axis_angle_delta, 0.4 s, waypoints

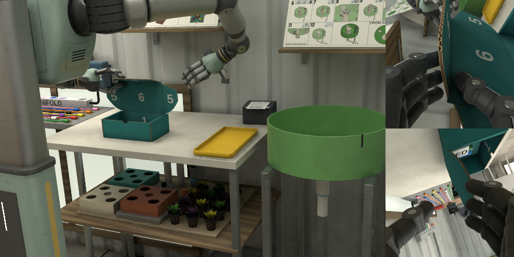R 615 -196 1019, -16 79 -59, -96 0 27, 35, tips 0 -27 145, 23 26 147, 0 26 147, -23 25 146. L 552 88 1025, 34 -94 -6, -16 1 -99, 10, tips 0 15 145, 23 -15 147, 0 -14 147, -23 -13 146. Base. Camera -1054 -1047 1371, 86 44 -28, 44 -90 -6

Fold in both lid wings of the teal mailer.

right position: 0.0 0.0 0.0; gripper: 3.5; thumb: 0.0 0.0 0.0; index: 0.0 -0.1 0.0; middle: 0.0 -0.1 0.0; ring: 0.0 0.0 0.0
left position: -0.1 5.0 1.1; rotation: 0.02 1.00 0.01 10.9; gripper: 1.2; thumb: 0.0 0.1 0.1; index: 0.0 0.3 -0.1; middle: 0.0 0.0 0.0; ring: 0.0 -0.1 0.1
base: 0.0 0.0 0.0
